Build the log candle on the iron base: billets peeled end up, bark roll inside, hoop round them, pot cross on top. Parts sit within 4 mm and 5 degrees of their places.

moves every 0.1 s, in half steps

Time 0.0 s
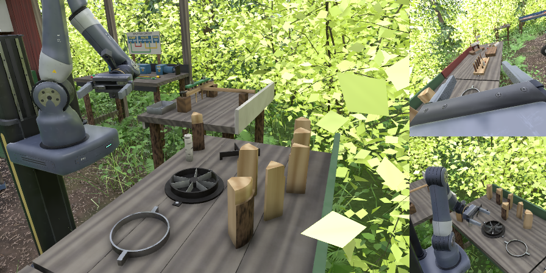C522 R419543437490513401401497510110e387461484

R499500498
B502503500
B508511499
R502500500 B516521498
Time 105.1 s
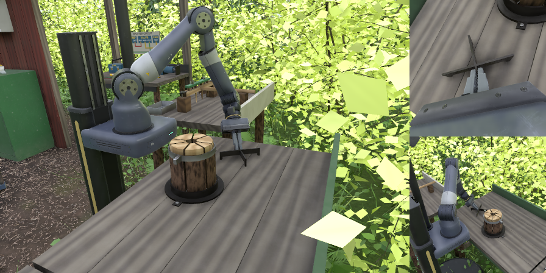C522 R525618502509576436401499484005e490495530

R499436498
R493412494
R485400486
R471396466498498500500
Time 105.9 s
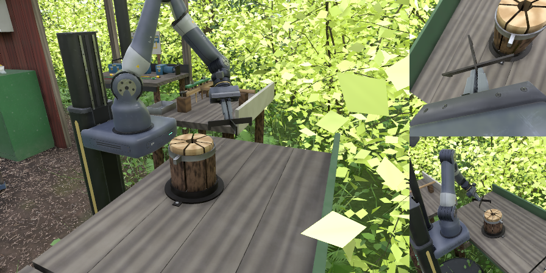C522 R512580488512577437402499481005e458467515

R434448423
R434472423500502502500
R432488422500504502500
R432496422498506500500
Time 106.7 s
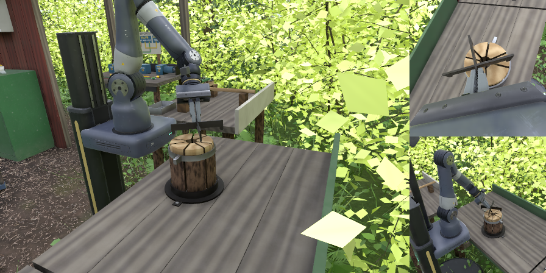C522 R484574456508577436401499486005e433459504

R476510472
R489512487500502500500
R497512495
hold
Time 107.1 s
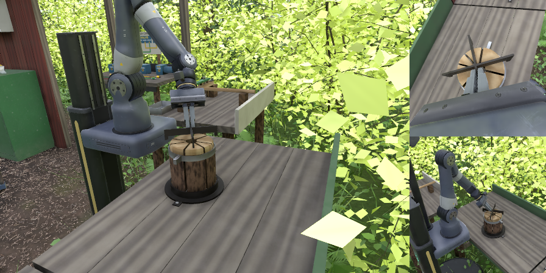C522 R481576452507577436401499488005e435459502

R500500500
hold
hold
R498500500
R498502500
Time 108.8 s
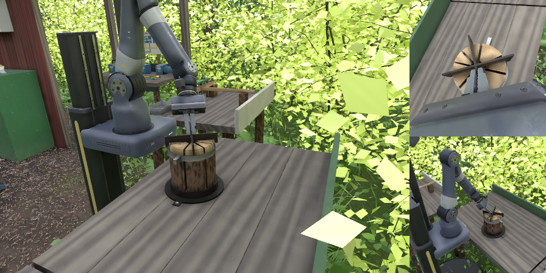C522 R481582451507576436401499489005e442461500

hold
hold
R498502500500500500519
hold
hold
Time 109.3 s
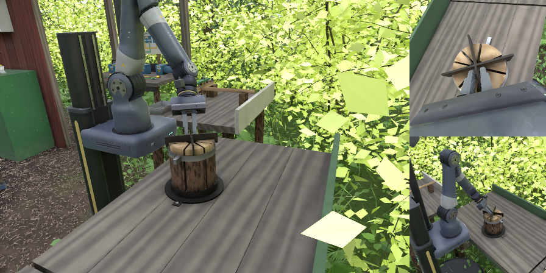C522 R481582452507576436401499489020e442461500

hold
hold
hold
R500496502
R499490504
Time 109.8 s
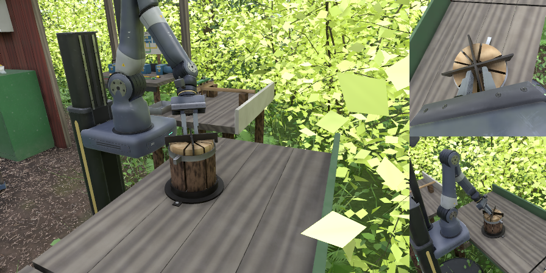C522 R481581452506576436401499489024e442461500

R499474506
R499454506
R498438508500498500536
R498428508
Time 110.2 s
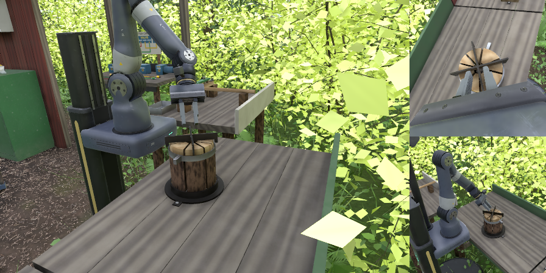C522 R480573453507576436401499488028e430459504

R499428506
R499434506
R501448506
R499468506
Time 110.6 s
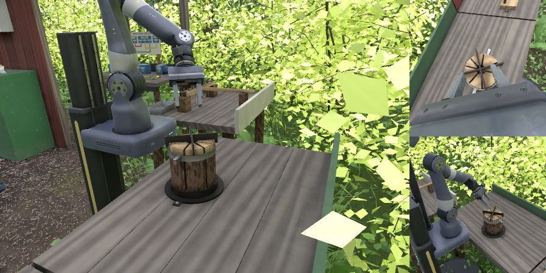C522 R480558455507577436401499488060e415458508

R499486504
hold
hold
hold
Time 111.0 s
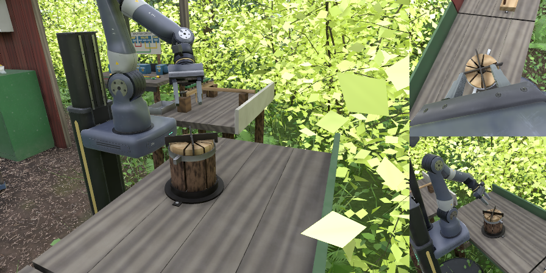C522 R480557456507577436401499488060e413458508

hold
hold
hold
hold
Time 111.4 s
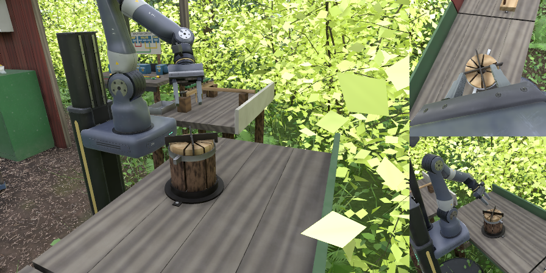C522 R480557456507577436401499488060e413458508

hold
hold
hold
hold
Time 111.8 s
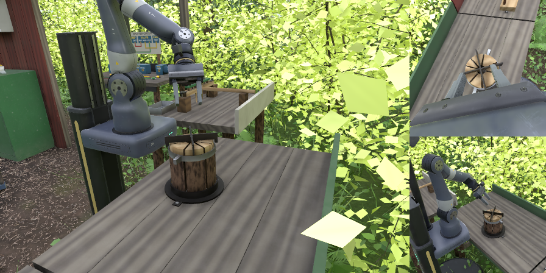C522 R480557456507577436401499488060e413458508

done
